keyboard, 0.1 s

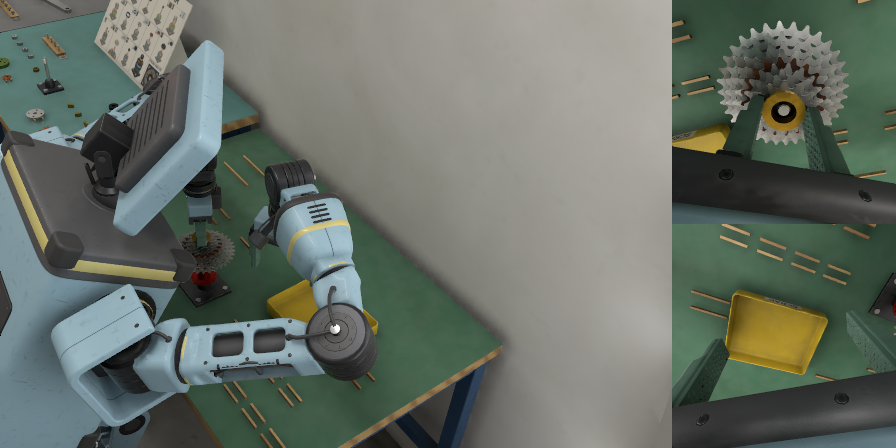R -27 956 986, -1 100 -1, -93 -1 36, 110. L -212 1026 1154, -1 100 1, -18 -1 98, 38. Base. Camera 1192, 5 65 76, 100 -7 0

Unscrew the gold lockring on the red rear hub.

L> q12 x12
